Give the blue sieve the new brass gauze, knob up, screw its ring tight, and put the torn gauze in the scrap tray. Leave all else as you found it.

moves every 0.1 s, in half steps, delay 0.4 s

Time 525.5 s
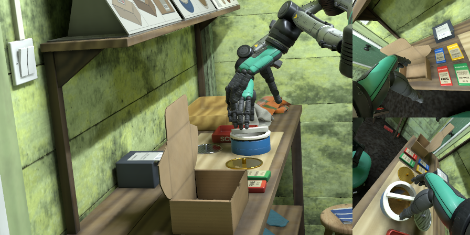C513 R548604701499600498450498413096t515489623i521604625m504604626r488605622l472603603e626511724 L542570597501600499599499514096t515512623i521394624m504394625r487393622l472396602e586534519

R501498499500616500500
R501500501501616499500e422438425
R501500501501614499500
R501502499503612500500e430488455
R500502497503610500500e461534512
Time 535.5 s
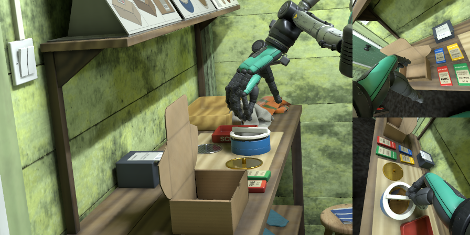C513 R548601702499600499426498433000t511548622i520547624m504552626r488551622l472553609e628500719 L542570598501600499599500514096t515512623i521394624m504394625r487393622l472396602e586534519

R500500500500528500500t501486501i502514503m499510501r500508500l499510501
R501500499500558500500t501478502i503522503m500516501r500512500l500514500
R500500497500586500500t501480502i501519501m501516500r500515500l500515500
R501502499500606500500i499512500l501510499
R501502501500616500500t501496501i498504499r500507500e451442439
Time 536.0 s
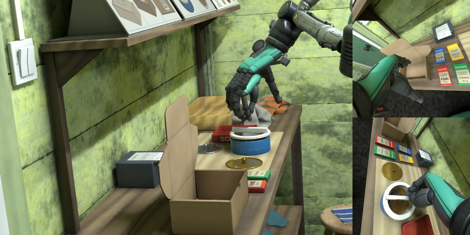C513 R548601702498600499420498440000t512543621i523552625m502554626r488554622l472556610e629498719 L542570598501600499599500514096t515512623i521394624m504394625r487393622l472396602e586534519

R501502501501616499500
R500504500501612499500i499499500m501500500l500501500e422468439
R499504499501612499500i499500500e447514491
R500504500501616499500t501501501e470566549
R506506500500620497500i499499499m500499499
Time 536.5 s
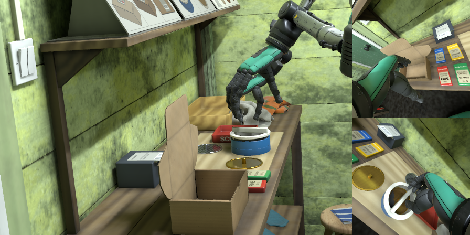C513 R548601702497600500403498526032t513523623i523570626m503570626r488569622l472571609e620485706 L542570598501600499599500514096t515512623i521394624m504394625r487393622l472396602e586534519

R504504501498622496500
R500502500500618497500
R498502496500612497500e432538482
R500502497501590499500
R499500499500562500500
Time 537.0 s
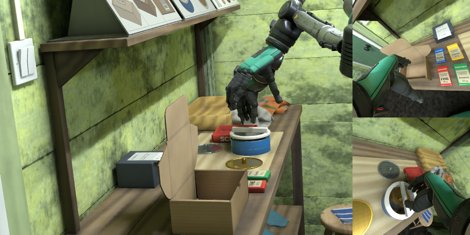C513 R548602702499600502473498596030t514524625i521569625m504569625r488570622l472571609e608496710 L542569598500600499599500514096t515512623i521394624m504394625r487393622l472396602e586534519

R499500501499536499500
hold
hold
hold
R500506500t501504500i500497500m500497500r500496500l500497500
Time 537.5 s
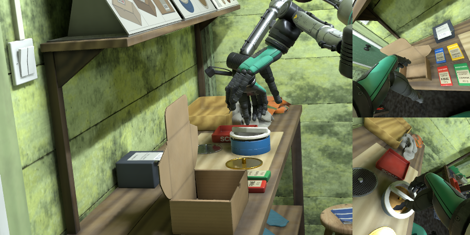C513 R548602701501600502541498591030t514525625i521569625m504569625r488570622l472571609e596503706 L542570597500600499599500514096t515512623i521394624m504394625r487393622l472396602e586534519

R500514500500500503500t501506500i500495500m500496500r500494500l500495500
R499526501m500496500l500495500
R500532500t500505500i500495500m500495500r500494500l500495500
R500528500t500505500i500495500m500495500r500494500l500495500
R500520500t500505500i500495500r500494500l500495500
Rt500505500i500495500m500495500r500494500l500495500
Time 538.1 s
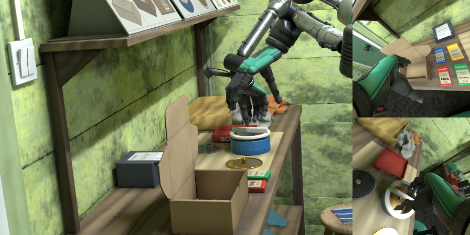C513 R548604701500600502542498591022t515529625i521565625m504566625r488565622l472568609e595504706 L542570597501600499599500514096t515512623i521394624m504394625r487393622l472396602e586534519

Rt500505500i500495500m500495500r500499500l500495500
Rt500500499i500497500m500495500l500495500
Rt500508497i500496498m500499499r500497499l500495500
Rt502523490i499489495m501495497r500495498
Rt504537482i498482492m501492495r501494498
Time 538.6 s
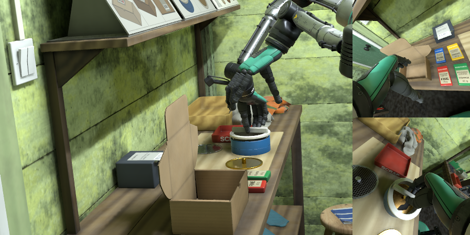C513 R548610702500600502542498591010t515534625i521559626m504560625r487559623l472561609e593506705 L542570597501600499599500514096t515512623i521394624m504394625r487393622l472396602e586534519

Rt505540479i498480491m501490495r501494497
Rt505538480i499479491
Ri502477489
Ri502476489r500497499
Rr500498499
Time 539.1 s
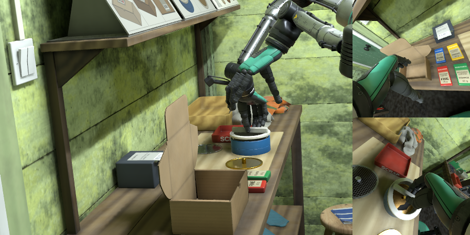C513 R548610702500600502542498591006t515537624i519558625m504558625r487557622l472555609e593506705 L542570597501600499599500514096t515512623i521394624m504394625r487393622l472396602e586534519

R500500500500498500500
R500504500500478500500
R500506500500450500500
R500506500500420500500t501536481e529478511
R499506501499398501500
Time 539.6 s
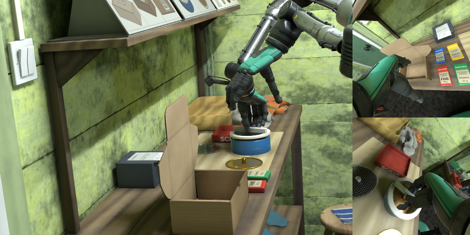C513 R548610701500600502542498591006t517538624i521559626m505557624r487555621l472555609e593506705 L542570597501600499599500514096t515512623i521394624m504394625r487393622l472396602e586534519

R499506501497386500500e557466519
R499506499500384500500
R497506500500384500500e560466510
R496506499499384501500t500536480r500500501
R496506499499382501500e563484518
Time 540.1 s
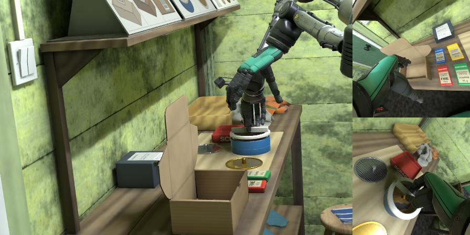C513 R548610702499600502483498599005t518538624i521559626m505557624r488554620l472555609e602500709 L542570597501600500599500514096t515512623i521394624m504394625r487393622l472396602e586534519

R497506497499382501500
R500506497500382500500r500498499
R501506496500384500500
R503506497500392500500
R503506497500404500500
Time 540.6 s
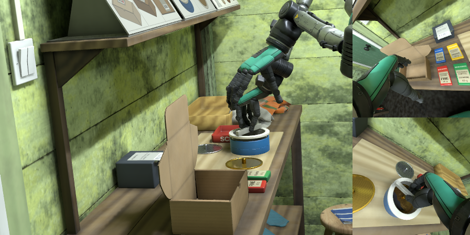C513 R548610702497600501407497537005t517538624i521559626m505557624r487555621l472555609e618494713 L543569597500600500599500514096t515512623i521394624m504394625r487393622l472396602e586534519

R503500497500428500500
R503490497499452499500
R500478497499472499500t499536481i499475488r501498500
R499466499499484501500
R500460500
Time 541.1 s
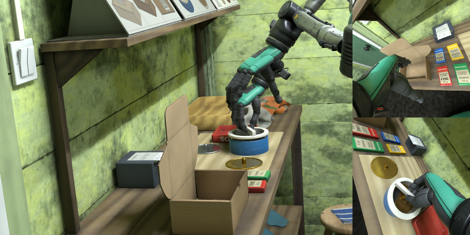C513 R548610702498600500415498448005t517538624i521559626m505557624r487555621l472555609e627505722 L542570598501600499599500514096t515512623i521394624m504394625r487393622l472396602e586534519

R500460500t500535481r501496498
R500474500
R500490500
hold
hold
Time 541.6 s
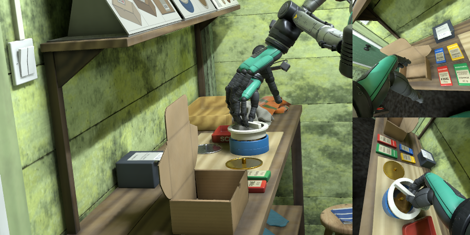C513 R548603702498600498426497433006t516538624i520559626m505558625r488556622l472555609e629502721 L542570597501600499599500514096t515512623i521394624m504394625r487393622l472396602e586534519

R486492492500512500500r500497499
R464484482501526499500
R431482468501550499500
R404486455501570499500
R388500446500582500500
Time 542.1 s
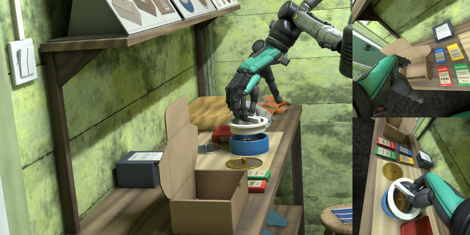C513 R547600701498600498424497435006t516538624i520559626m505558625r488556621l472555609e629501720 L542570598501600499599500514096t515512623i521394624m504394625r487393622l472396602e586534519

R387516442500582500500
R411534451501564501500
R438544463500544503500e414520437
R456548477500536503500e442540477
R464550485501530501500e453550497
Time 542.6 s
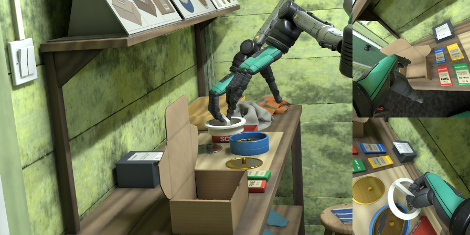C513 R523599690499600499401499488006t516538624i520559626m505558625r488556621l472555609e603489700 L542570598500600499599500514096t515512623i521394624m504394625r487393622l472396602e586534519

R476554491501520501500e468552513
R487550496501510501500e481554529
R496536499t499535482i500474488e494540530
R499518501e499526521
R500506500e502512513
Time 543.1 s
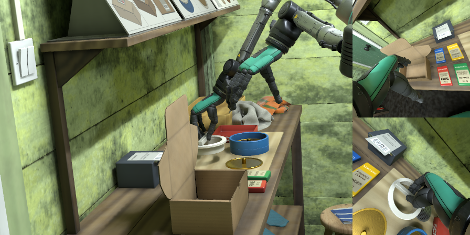C513 R511612683498600500402498518006t516538624i520559626m505558625r488556622l472555609e586498691 L542570598500600499599500514096t515512623i521394624m504394625r487393622l472396602e586534519

hold
R500502500500502500500
R501502501
Rt499536481i499476488
Rt499525489i500484493m500494497r500498499
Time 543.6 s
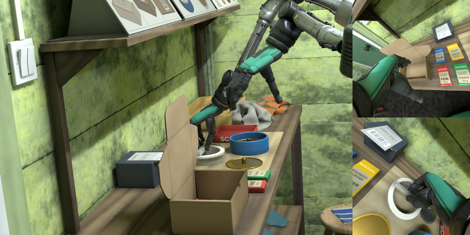C513 R510617683498600501402498520006t515537624i520558626m505557625r488556622l472555609e585504696 L542569597500600499599500514096t515512623i521394624m504394625r487393622l472396602e586534519

R501500501t499506498i500496498m500498499r500499500
R500498500t500499500i499501500m500501500r500501500l500501500e504502507
Rt500498500i499501500m500501500r500501500l500502500e507504513
Rt500499500i499502500m500502500r500502500l500503500
R501498499t500498500i500502500m500503500r500503500l500503500e507504513
R501492499t499493500i500507500m500507500r500508500l500509500e510504515
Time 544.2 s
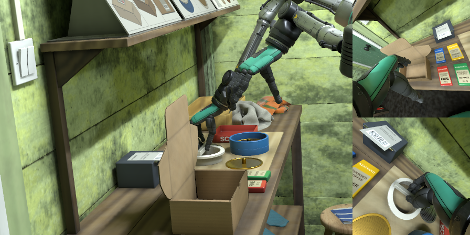C513 R511617683498600501402498521008t516536624i521559625m504558625r487557622l472555609e586504696 L542570597501600499599500514096t515512623i521394624m504394625r487393622l472396602e586534519

R500474500t499489500i500509500m500510500r500509500l500513500e519490515
R501458501t500492500i500507500m500507501r500509500e523478511
R506450503t500496500l500507500e529472511
R517456508i501500500e539478523
R543472522e556492545
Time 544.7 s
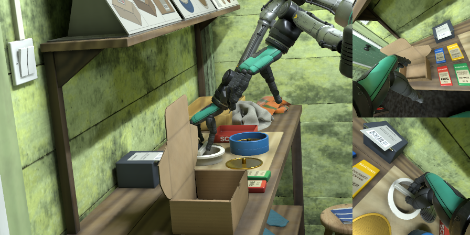C513 R511616683498600501402498521018t515531624i520564626m504564625r487562622l472562609e588504699 L542570597501600499599499514096t515512623i521394624m504394625r487393622l472396602e586534519

R573490537
R599500547
R614502551499498499500e600492552
R617506551e597484535
R606510549e585484521
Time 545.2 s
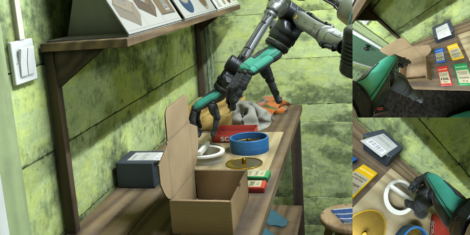C513 R517606686497600501402497521030t515525624i521569626m504569626r487570622l472571609e601501709 L542570597501600500599499514096t515512623i521394624m504394625r487393622l472396602e586534519

R579516536e560494513
R549516524e534498508
R523512514e514500503
R509504505e503498500
Re497498497
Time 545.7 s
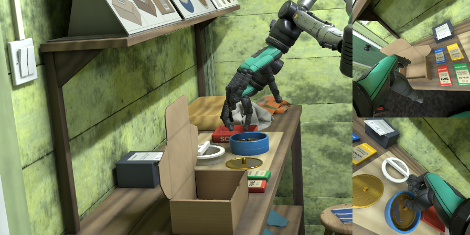C513 R544608699497600500402497520030t515525624i521569626m504569626r487570622l472571609e624500718 L542570597501600500599500514096t515512623i521394624m504394625r487393622l472396602e586534519

hold
hold
R499504501t500502500i500498500m500498500r500498500l500498500
R497510500t500506500i500494500m500494500r500494500l500495500
R497520500l501495500
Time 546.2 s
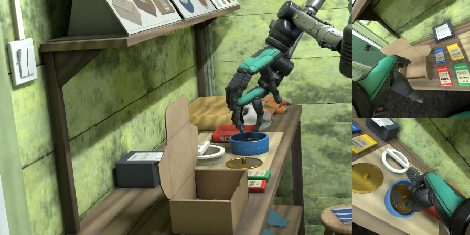C513 R548609701498600500402498521030t515525624i521569626m504569626r487570622l472571609e626500719 L542570597501600499599500514096t515512623i521394624m504394625r487393622l472396602e586534519

R500526500t500505500i500494500m500494500r500494500l501494500
R500530500t500504500i500494500m500494500r500494500l500494500
R500530500t500504500i500494500m500494500r500494500l500495500
R500524500t500504500i500494500m500494500r500494500l500495500
R500516500t500505500i500494500m500494500r500494500l500494500
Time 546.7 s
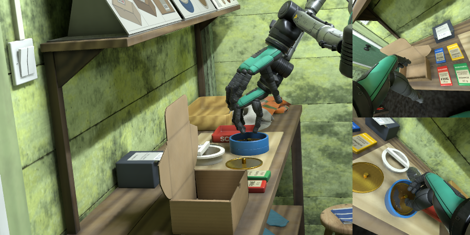C513 R548612701498600500402498521019t515530624i521564626m504564626r487564622l472566609e625503721 L542570597501600499599500514096t515512623i521394624m504394625r487393622l472396602e586534519

R501506499t500505500i500494500m500499500r500494500
Rt500505500i500497500m500500499r500494500l500494500
Rt500504498i499497498m500497498r500494499l500494500
Rt500505498i499496498m500495498
R500500500
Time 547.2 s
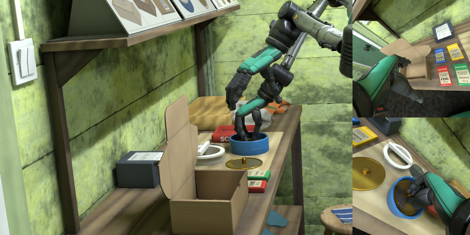C513 R547618701498600500402498521006t515535625i521556626m504556626r487555622l472558609e624509723 L542570598501600499599500514096t515512623i521394624m504394625r487393622l472396602e586534519

hold
Rt500506498m500497499
hold
hold
R500480500
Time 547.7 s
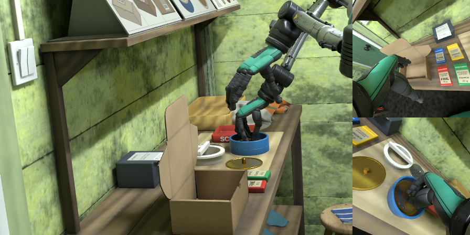C513 R548619701498600500402498521004t515536624i521554626m504556626r487549621l472551609e624509723 L542570598501600499599500514096t515512623i521394624m504394625r487393622l472396602e586534519

R500458500
R500444500
R501448501e506444470
R502466504e504462479
R497486514e501482490
R491498544e500494497
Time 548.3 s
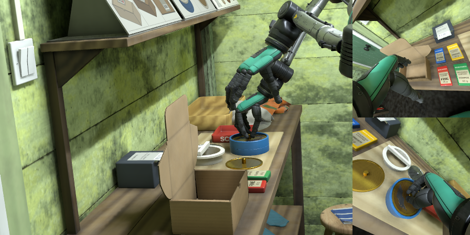C513 R548612701498600500402498521004t515536624i521554626m504556626r487549621l472551609e625502720 L542570598501600499599500514096t515512623i521394624m504394625r487393622l472396602e586534519

R486502578e496496496
R484502609e494498497
R482502626e487504499
R479510632t500507498i500496498e478518506
R480520625t500508497i500495498m500496498
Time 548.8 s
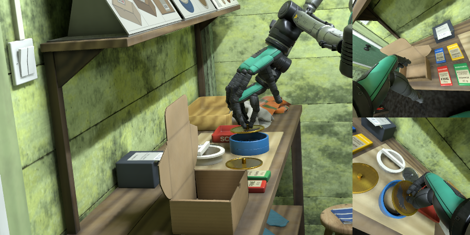C513 R546608710498600500402498521004t515536624i521554626m504556626r487549621l472551609e626497717 L542570597501600499599500514096t515512623i521394624m504394625r487393622l472396602e586534519

R485526597
R493528562
R498518528t500507498
hold
Rt500505499i499497499
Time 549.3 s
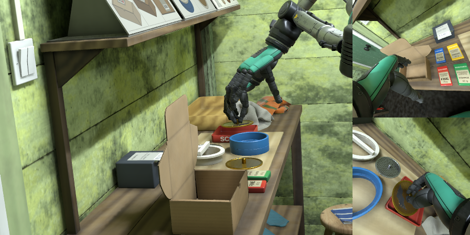C513 R541611740499600500402499520003t515537624i521553625m503556626r487549621l472551609e619502718 L542570598500600499599500514096t515512623i521394624m504394625r487393622l472396602e586534519

Rt500504499i499498500
R500500500
Ri500498499m501497499
R497502500
R496506499
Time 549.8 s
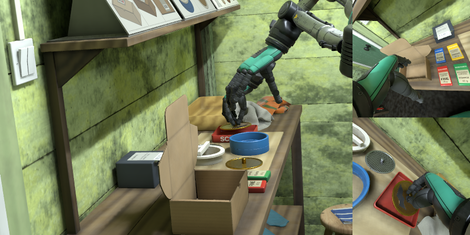C513 R541613744498600500402498520003t515537624i521553625m503556626r487549621l472551609e619505720 L542570597501600499599500514096t515512623i521394624m504394625r487393622l472396602e586534519

R496514499
R497526497
R497532497
R499534499
R500528500
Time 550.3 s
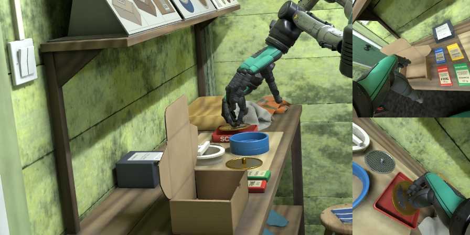C513 R540615744498600500402498520004t515537624i521553625m504556626r487549621l472551609e618506720 L542570597501600499599500514096t515512623i521394624m504394625r487393622l472396602e586534519

R500520500
R499510499500500503500
hold
R500504500500500500500t500507498
Rt500508498m500497499
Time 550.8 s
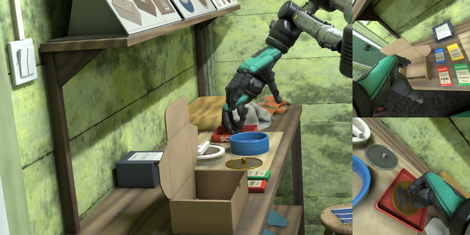C513 R540622744498600500402498520003t515536624i521553625m504555626r487549621l472551609e618513723 L542570598501600499599500514096t515512623i521394624m504394625r487393622l472396602e586534519

Ri499498499
hold
Rt500504499i500499500m500498499
R501502501t500499500i501500500m501500500
R500500500i501501500m500501500r500501500l500501500
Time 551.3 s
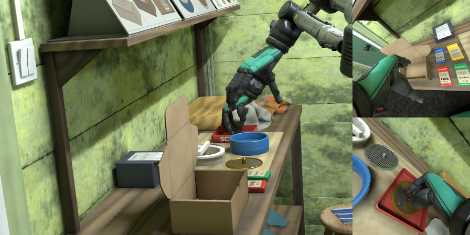C513 R540623744497600501402497520003t515536624i521553625m504555626r487549621l472551609e619514723 L542570597501600500599500514096t515512623i521394624m504394625r487393622l472396602e586534519

Rt500498500i500502500m500502500r500502500l500502500
R501486499t500498500i500503500m500503500r500503500l500503500
R503462500t500497500i500503500m500503500r500504500l500504500
R500436494t500492500i500510500m500509500r500511500l500510500
R500422483t500491500i500513501m500511500r500516501l500513500
R501432465t500493500m500509500r500513500
R500462442r500510500l500510500
R500486414
